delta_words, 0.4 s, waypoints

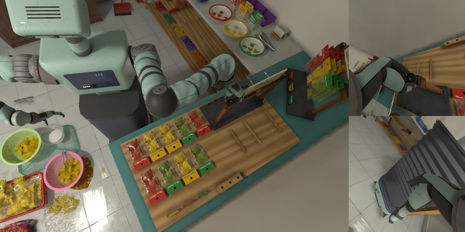R -694 1007 411, 0 100 -1, 77 1 63, 81, tips 13 -10 103, 18 89 104, 3 90 105. L 281 669 377, 0 100 0, -94 0 35, 19, tips 14 -24 104, 17 -58 105, 3 -53 105. Base. Camera 1749, 4 91 41, 100 -4 0

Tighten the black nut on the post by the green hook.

R right 0 L right 0 cw 11 close 16t502467484i500523491m501510495
